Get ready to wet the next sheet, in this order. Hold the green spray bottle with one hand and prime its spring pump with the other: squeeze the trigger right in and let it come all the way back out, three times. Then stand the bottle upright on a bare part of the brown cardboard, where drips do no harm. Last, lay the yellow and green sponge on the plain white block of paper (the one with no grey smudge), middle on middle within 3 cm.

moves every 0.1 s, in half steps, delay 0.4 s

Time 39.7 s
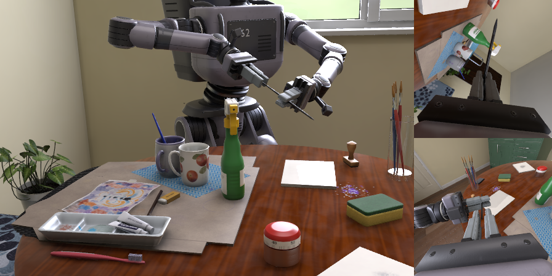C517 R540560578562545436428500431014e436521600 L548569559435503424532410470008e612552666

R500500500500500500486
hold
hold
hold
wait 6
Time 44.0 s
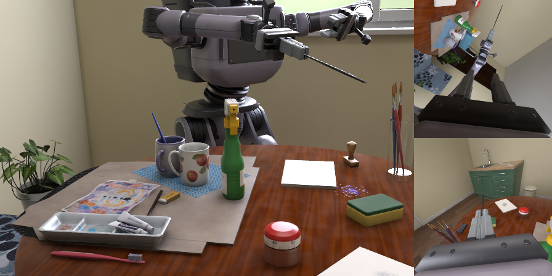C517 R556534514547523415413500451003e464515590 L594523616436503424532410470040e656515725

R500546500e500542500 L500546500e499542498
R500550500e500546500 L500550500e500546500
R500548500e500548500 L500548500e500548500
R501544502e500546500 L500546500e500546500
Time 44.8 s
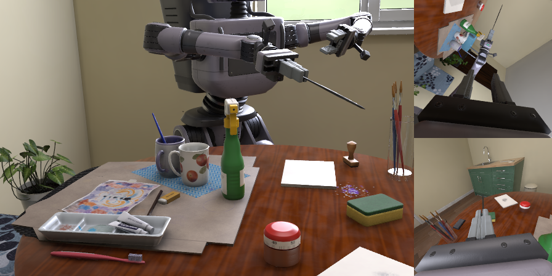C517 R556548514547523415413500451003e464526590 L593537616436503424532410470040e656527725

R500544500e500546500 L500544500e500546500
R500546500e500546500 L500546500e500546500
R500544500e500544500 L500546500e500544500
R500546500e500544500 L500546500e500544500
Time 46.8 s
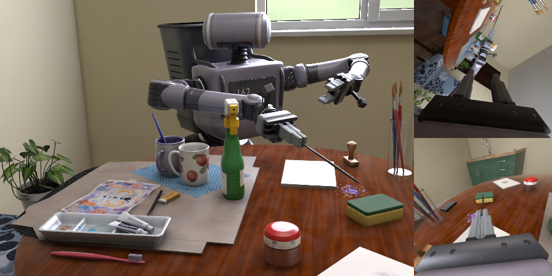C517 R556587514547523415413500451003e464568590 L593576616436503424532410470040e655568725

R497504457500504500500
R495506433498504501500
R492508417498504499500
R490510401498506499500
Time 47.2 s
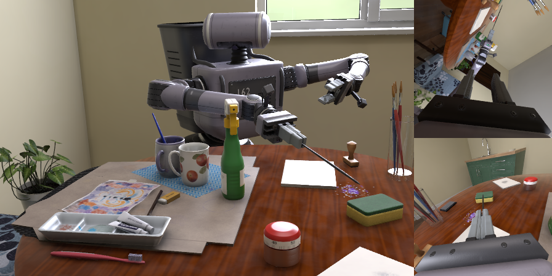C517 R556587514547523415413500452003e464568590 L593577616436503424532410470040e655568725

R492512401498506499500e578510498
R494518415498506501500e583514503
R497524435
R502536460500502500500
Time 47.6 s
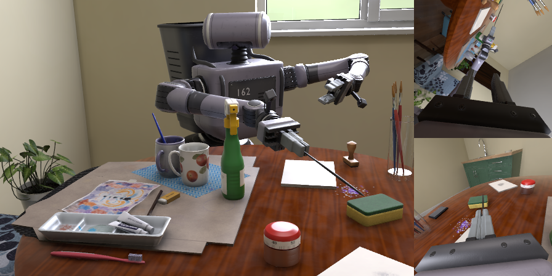C517 R554589499544522413411500454003e470570589 L594577616436503423532410470040e656568725

R507540481
R509536494
R510526499500498500500
R518512506500492500500
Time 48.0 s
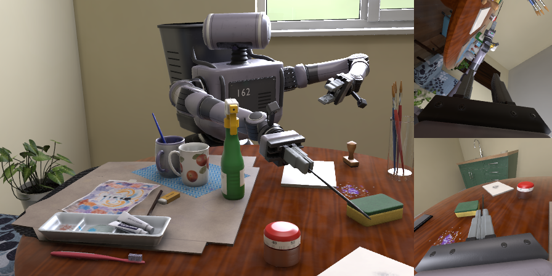C517 R553593483542521412410500457003e486573589 L594577616436503423532410470040e655568725

R524504512500486500500
R527500518500482500500
R528500519500478500500
R524502519500476500500
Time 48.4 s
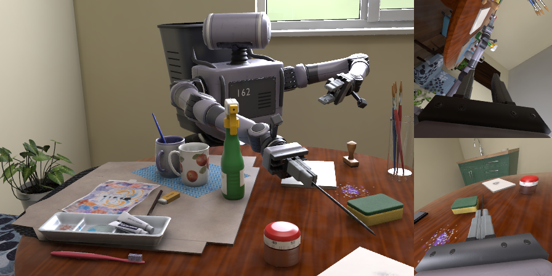C517 R555600482543521412410500456003e492579590 L594577616436503424532410470040e655568725

R517498518500476500500
R505498519500474500500e493480498
R501500520500472500500e478496495
R495504520500474500500
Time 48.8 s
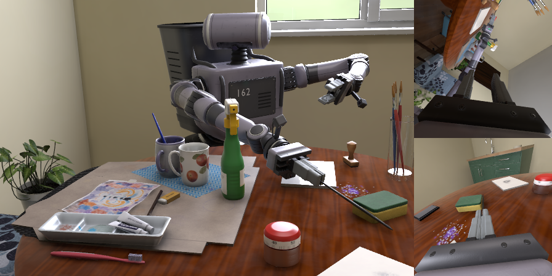C517 R561600485554521419417500444003e493577590 L594577616436503424532410470040e655568725

R495504522500476500500
R493500527500480500500
R490500532500484500500e450486493
R488498534500486500500e441486497
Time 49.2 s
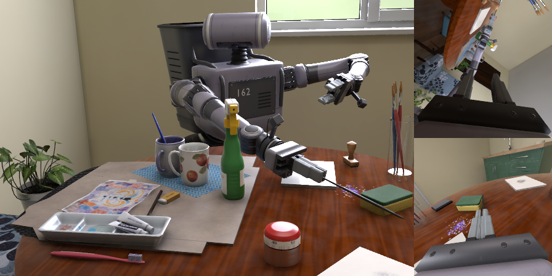C517 R562599489569521430429500430003e492573591 L593577616436503424532410470040e655568725

R487500537500488500500
R487500537
R487500537501496502500
R486500535
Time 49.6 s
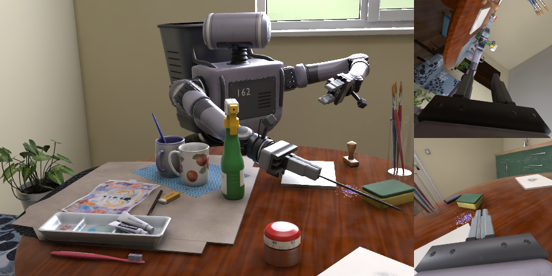C517 R561600495577521440439500421003e485571589 L594577616436503424532410470040e655568725

R486500533500496500500
R486502533
R486502535
R486502535500498500500
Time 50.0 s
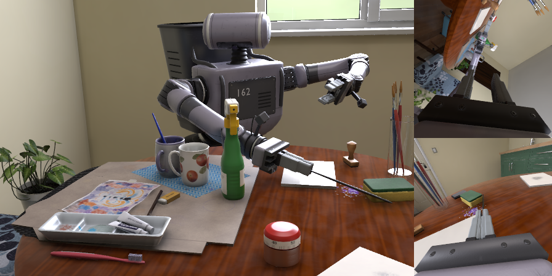C517 R558600503580521443442499418003e473569589 L594577616436503424532410470040e656568725

R485502535
R486500533500496500500
R486500533
R486498533
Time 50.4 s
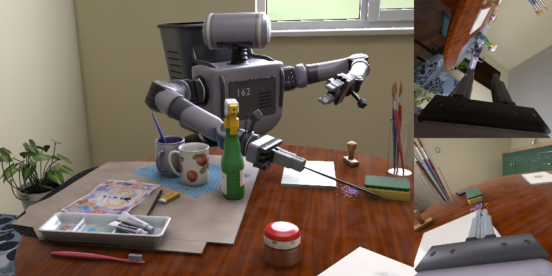C517 R555600510580521444443500418003e463569590 L594577616436503424532410470040e656568725

R483500536501498502500
R483502536
R484500533500498500500
R484502531
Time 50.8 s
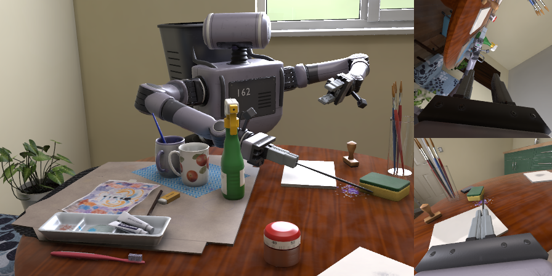C517 R552600516581521446444500417003e454571592 L594577616436503424532410470040e655568725

R482500527
R483502521500498500500
R485500512
R486494502
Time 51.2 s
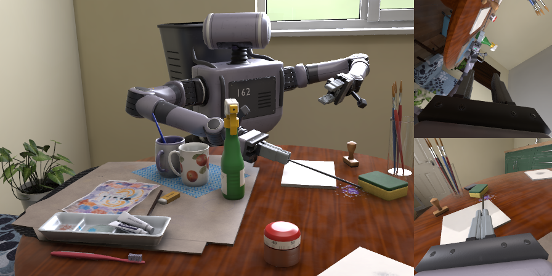C517 R548599523582521446445499416003e446574595 L594577616436503424532410470040e656568725

R484484494
R483470492
R484456496
R487456497
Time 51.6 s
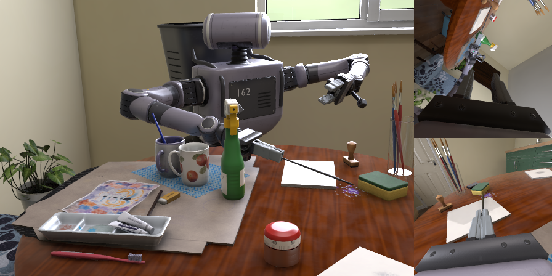C517 R545599527582521447446499416003e441575597 L594577616436503424532410470040e656568725

R489464499
R494482500
hold
hold
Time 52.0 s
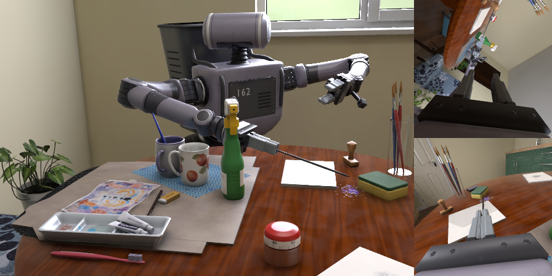C517 R541593526582521447446499416003e440567598 L594577616436503424532410470040e655568725

R512500484
R527500468502502499500
R544502449502504499500
R553502434
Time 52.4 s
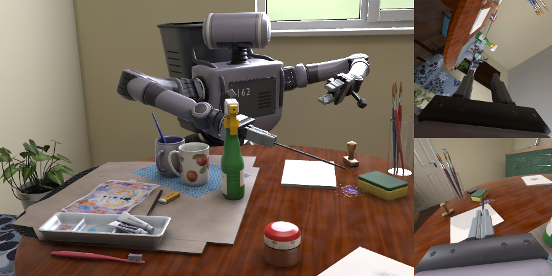C517 R540589526582521447446499416003e440561600 L594577616436503424532410470040e655568725

R560504422499504498500e604500470
R561502419499506498500e613514472
R557508427499506498500e608524479
R549512442e596532487
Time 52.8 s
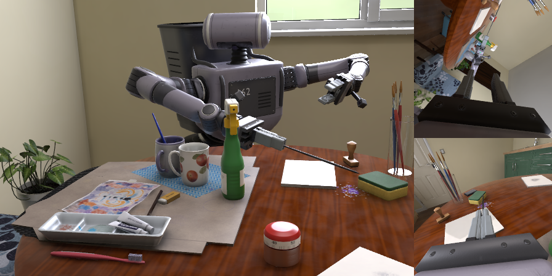C517 R547589518582521446445500417003e448559597 L593577616436503424532410470040e656568725

R535528462500504500500e563544489
R522542480e533546491
R512540493e513536494
R508532500e507524496
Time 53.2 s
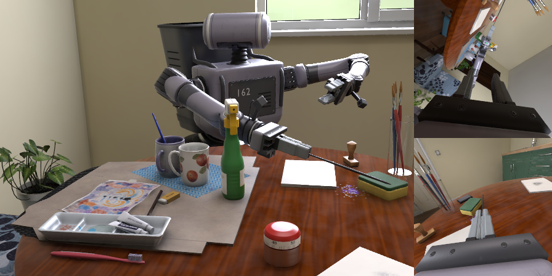C517 R559591503580521444443501418003e471560591 L594577616436503423532410470040e655568725

R508518506
R509508512500498500500
R510500516
R511500520500496500500
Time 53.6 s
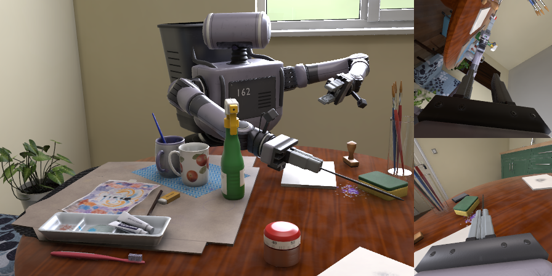C517 R563598500580521443442501419003e481568589 L594577616436503424532410470040e656568725

R512500522500496500500
R511500520500496500500
R511500520
R511500520500496500500
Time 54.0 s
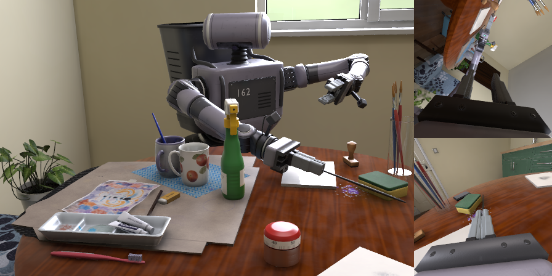C517 R565600502580521444443501418003e480570589 L594577616436503424532410470040e655568725

R511500520
R511498520500496500500
R510500520
R509500518500496500500
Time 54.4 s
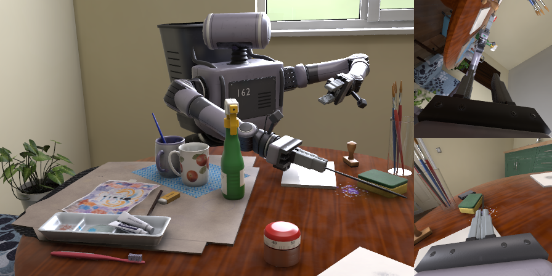C517 R568600506581521446444501417003e478569589 L594577616436503424532410470040e655568725

R508502516
R503500510
R492494500
R485484491
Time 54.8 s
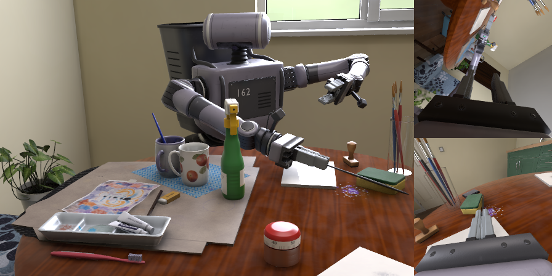C517 R570599510583521448446501416003e476569589 L594577616436503424532410470040e655568725

R483468490
R484456494
R487456497
R492466500
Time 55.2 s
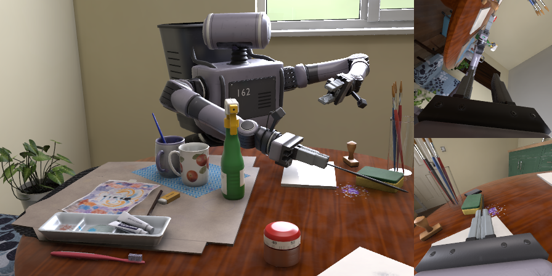C517 R570599512583521449447501415003e474569589 L594577616436503424532410470040e655568725

R496482501
hold
hold
hold
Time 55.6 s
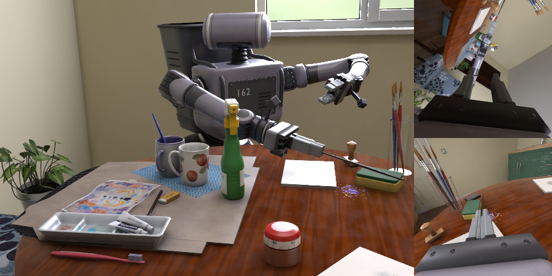C517 R567591510583521449447501415003e474562591 L594577616436503424532410470040e655568725

R500492500e498496499 L500492500e500490500
R500478500e498484499 L500478500e500476500
R500462500e498466501 L498464501e500464500
R500452500e501454502 L500452500e500454500
R500450500e502450501 L500448500e498450501
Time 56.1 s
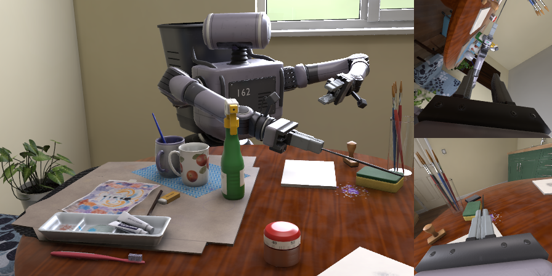C517 R566589511583521449447501415003e474560591 L594577616436503424532410470040e655568725

R500452500e501454502 L500452500e500452500
R500456500e500456500 L500458500e500456500
R499454498e500454500 L500454500e500456500
R500452500e500452500 L500452500e500454500
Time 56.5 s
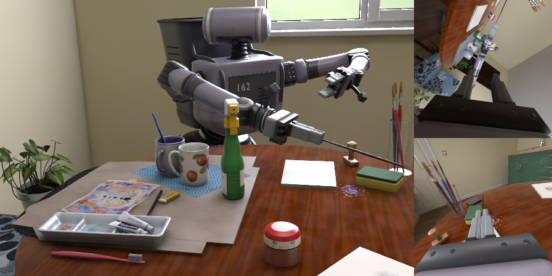C517 R566582511583521449447501415003e474554591 L593570616436503424532410470040e655561725

R500454500e500454500 L500454500e500454500
R500458500e500456500 L500458500e500456500
R500456500e500456500 L500456500e500456500
R500460500e499460498 L500460500e500460500
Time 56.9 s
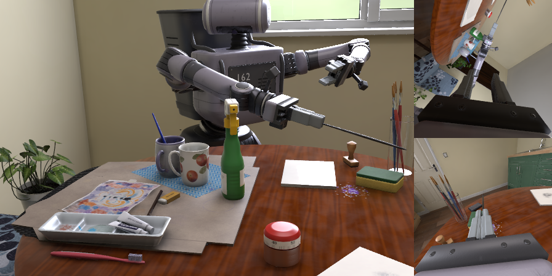C517 R566572510583521449447501415003e474544591 L593560616436503424532410470040e655551725

R500472500e497470497 L500472500e502470499
Re497488497
hold
hold
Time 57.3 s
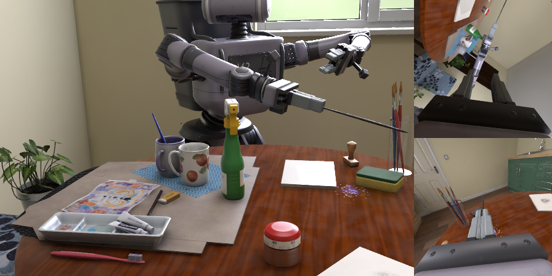C517 R566563510583521449447501415003e474534591 L593550616436503424532410470040e655542725

hold
hold
R490500511500506500500
R476500527503514503500
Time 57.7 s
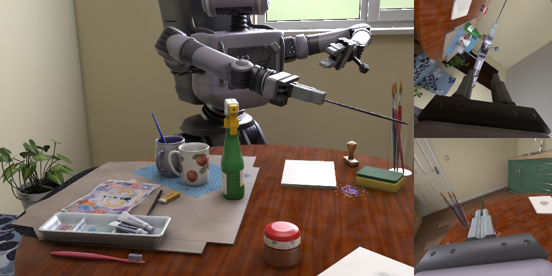C517 R566560510583521449447501415003e473531591 L593547616436503424532410470040e656538725

R455500549508524506500
R440498570510532508500
R420496588513540511500
R406492599513546511500
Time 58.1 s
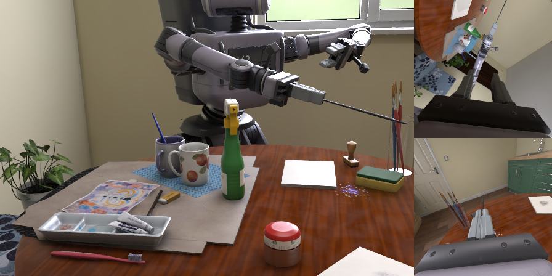C517 R566559511582521447446501416003e471531591 L593547616436503424532410470040e655538725

R400492605514550513500e434488530
R397494604514552513500e451480527
R390488591515556510500e467476523
R384480577517558508500e474478519
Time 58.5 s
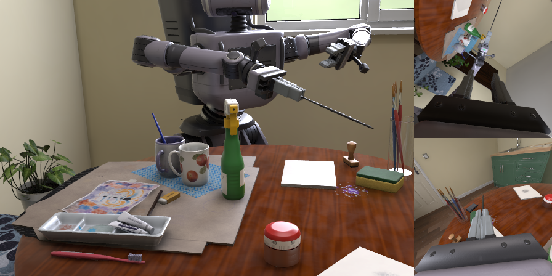C517 R554559524567529432429503430003e452535594 L593547616436503424532410470040e655538725

R375468558518560506500e477476521
R367460544518562504500e477478523
R362452535516564500500
R362452533518564499500
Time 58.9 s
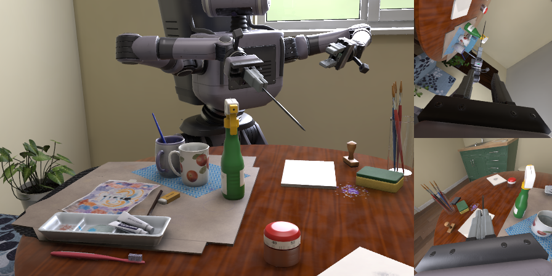C517 R532557545537540416408502460003e440533600 L593547616436503424532410470040e655538725

R363460528520560499500
R367476523522552498500
R368496517525540493500
R376512508528528490500 L500500500
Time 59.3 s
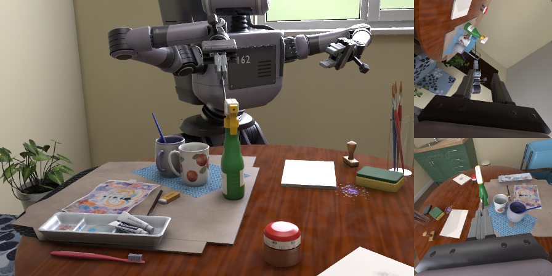C517 R506548556500551414400502502003e434529605 L593547616436503424532410470040e655538725

R397522503526520489500
R425522499520514490500
R440524499514510492500
R446526498515510494500
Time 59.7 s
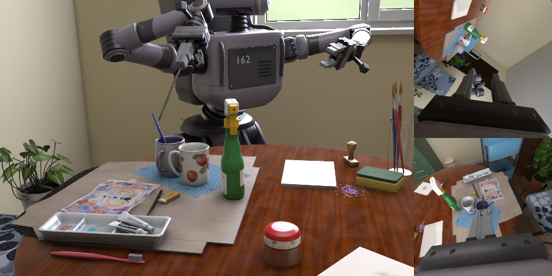C517 R478543561472564428407501537003e426533610 L593547616436503424532410470040e655538725

R450536493513514494500
R461548486509520495500
R473562484505526497500
R483566484502528499500
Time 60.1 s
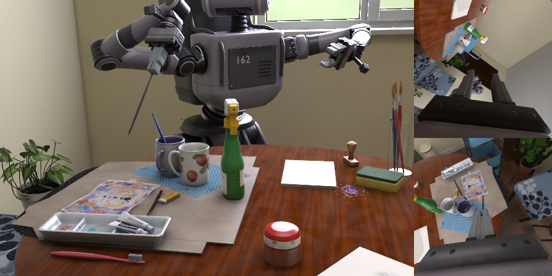C517 R460547561470576442412501547003e417540617 L594547616436503424532410470040e655538725

R492568486500526500500
R499568488500524500500
R510564497500518500500
R519560509498512501500
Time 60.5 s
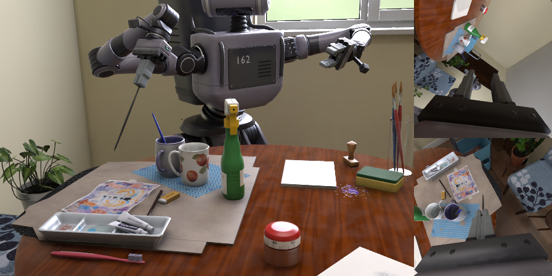C517 R451557559465581452419500559003e415545619 L593547616436503424532410470040e655538725

R527558522498506501500e502508493
R528560528498502501500e502512493
R528560526499500502500e506508490
R527560522499500502500e505502488
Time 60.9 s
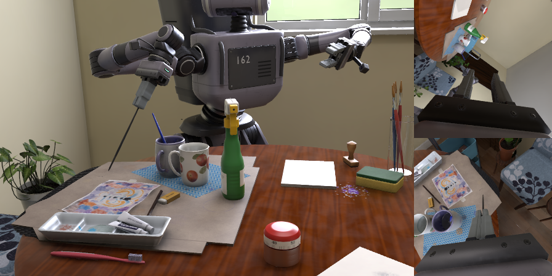C517 R451571557458581459431500572003e416545618 L593547616436503424532410470040e655538725

R524560519499500502500
R519558516497500503500
R512556513497500503500
R508552508497500503500
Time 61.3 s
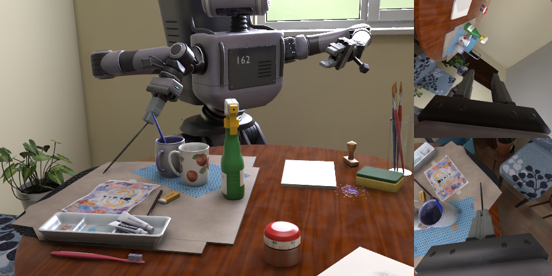C517 R456584562455579459433500574003e417547617 L593547616436503424532410470040e655538725

R505550505
R505546503497500503500e509508487
R505540503e509512487
R505534503499500502500e510506489
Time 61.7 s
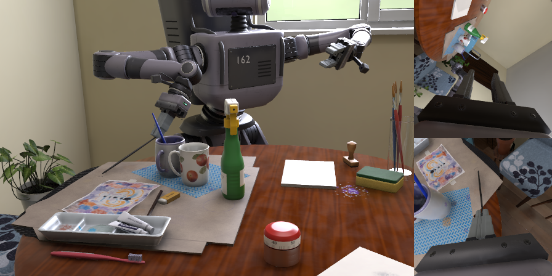C517 R460596565453577457433500574003e419546614 L593547616436503424532410470040e655538725

R502524501498500501500
R502516501498500501511
hold
hold
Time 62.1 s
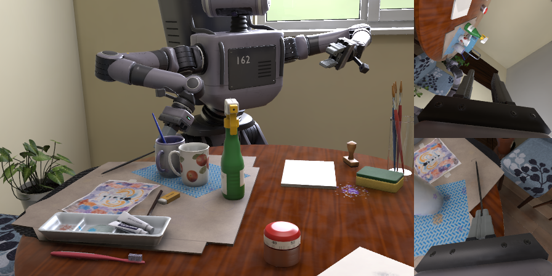C517 R462606566451575455433500574003e421548612 L593547616436503424532410470040e655538725

hold
hold
hold
hold
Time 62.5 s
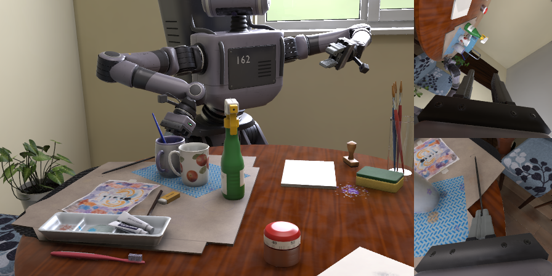C517 R462609566450574454433501574003e423548610 L593547616436503424532410470040e655538725

hold
R500490500500498500500
R502476499500496500500
R510454499499490502500
R518436497497484505500
R534416497497474505500
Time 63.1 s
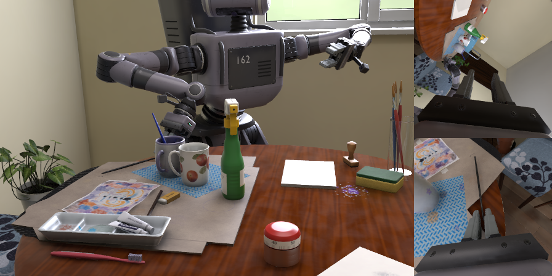C517 R462609567451574455433500574014e422548610 L593547616436503424532410470040e655538725

R552404494497466503500
R572402491497458503500
R590406488495452503500e527458478
R602428479492446502500e535458476
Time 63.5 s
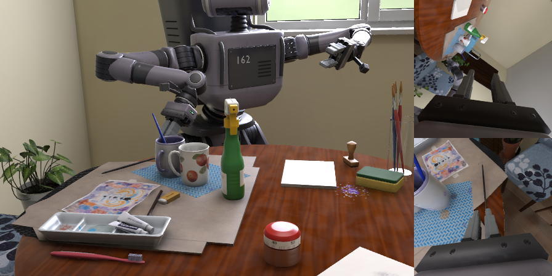C517 R465598566453573449426500568014e421547612 L593547616436503424532410470040e655538725

R612452470492444500500e537464476
R621484457490442501500e540472473
R629504449487440499500
R631518447487440499500
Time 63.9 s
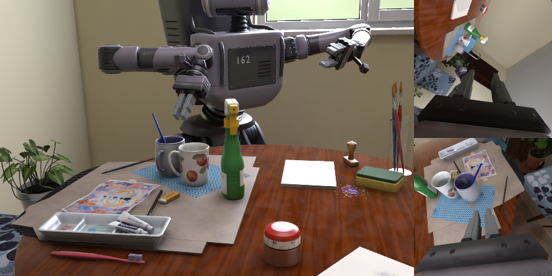C517 R481578564471570435409500541014e424542609 L593547616436503424532410470040e655538725

R626518446487444499540
R630512443487448497540
R631504440486452495540e560496469
R634496435486458493540e575490470
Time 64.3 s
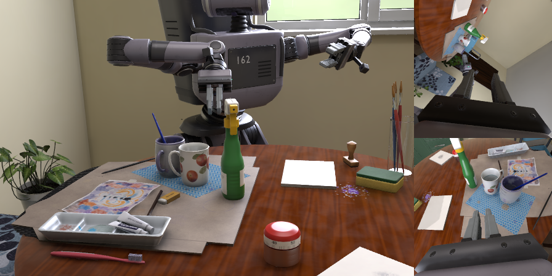C517 R507575555500564423400501500014e433535603 L593547616436503424532410470040e655538725

R631492432487466491540e583492472
R629488433489468490537
R629486433489468490500
R629486433489470490500e597512482
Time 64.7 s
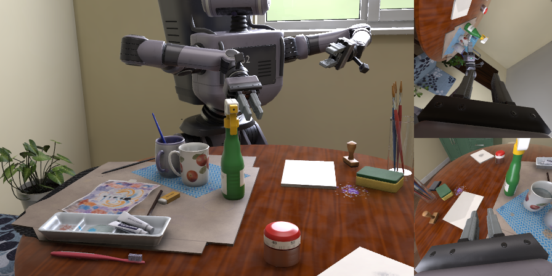C517 R534577543529557423406500465037e445534597 L593547616436503423532410470040e655538725

R627488433488470493500e607510490
R616490440490472492500e607514496
R602492446492476494500e603514506
R574494460493482496500e583512509
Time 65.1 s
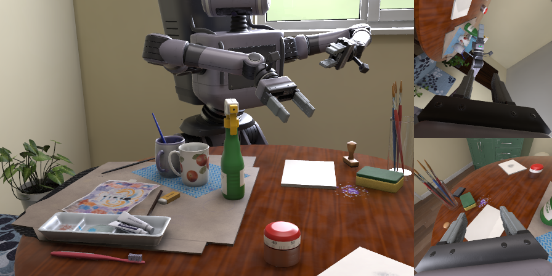C517 R561574530549549428417502445088e463534591 L593547616436503423532410470040e655538725

R547496475495488495500e556508510
R521500484e530510504
R506500492
hold
